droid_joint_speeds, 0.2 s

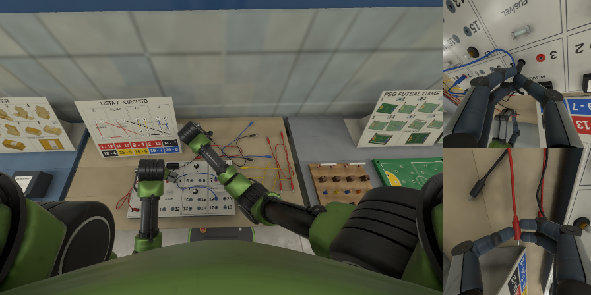R joints -43 19 83 -25 -70 -140, 520 125 49, 0 0 -100, -100 -8 0, 6, tips 0 -12 128, 12 11 130, -12 11 130. L joints 0 -26 136 -20 -88 -114, 339 219 83, 11 -29 -95, 43 87 -22, 0, tips 0 5 144, 12 -9 147, -12 1 143. Torso joints 637. Base. Head 0 62. Camera 95 0 825, 47 0 -88, 0 -100 0

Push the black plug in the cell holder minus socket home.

[0.00, 0.00, 0.00, 0.00, 0.00, 0.00, 1.00, 0.000, 0.000, 0.000, 0.000, 0.000, 0.000, 0.000, 0.000, 0.000, 0.01, -0.01, -0.03, 0.00, 0.03, 0.01, 1.00, 0.000, 0.000, 0.000, 0.000, 0.000, 0.000, 0.000, 0.000, 0.000, 0.000, 0.000, 0.000, 0.00, 0.00, 0.00]
